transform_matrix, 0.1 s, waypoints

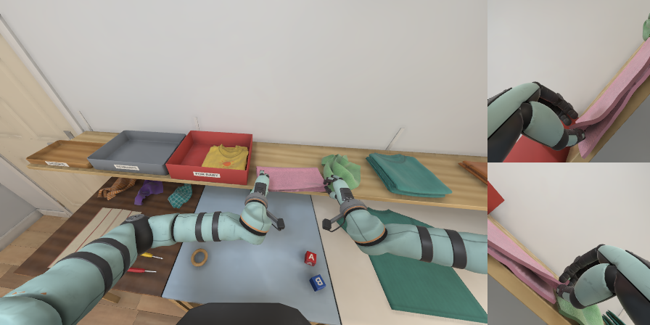R 462 -294 357, 73 2 -69, 69 -6 72, 2, tips 14 35 102, 18 50 104, 3 50 104. L 477 -69 359, 72 -8 -69, -67 18 -72, 15, tips 13 -25 104, 18 -53 105, 4 -53 105. Base. Head 0 40. Camera 81 -2 794, 76 0 -65, 0 -100 0
right matrix: 0.031 0.687 0.726 0.462 0.998 -0.064 0.017 -0.294 0.058 0.723 -0.688 0.357; gripper: 0.002; thumb: 0.014 0.035 0.102; index: 0.018 0.050 0.104; middle: 0.003 0.050 0.104
left matrix: -0.181 -0.674 0.716 0.477 -0.981 0.177 -0.081 -0.069 -0.072 -0.717 -0.693 0.359; gripper: 0.015; thumb: 0.013 -0.025 0.104; index: 0.018 -0.053 0.105; middle: 0.004 -0.053 0.105
base: 0.000 0.000 0.000
head: 0.000 0.700

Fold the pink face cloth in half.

right matrix: 0.030 0.693 0.721 0.446 0.998 -0.063 0.019 -0.295 0.059 0.718 -0.693 0.362; gripper: 0.028; thumb: 0.012 0.018 0.105; index: 0.018 0.061 0.105; middle: 0.003 0.061 0.105
left matrix: -0.181 -0.677 0.713 0.458 -0.981 0.178 -0.080 -0.067 -0.072 -0.714 -0.696 0.363; gripper: 0.030; thumb: 0.013 -0.018 0.104; index: 0.018 -0.060 0.105; middle: 0.004 -0.060 0.105
head: 0.017 0.684
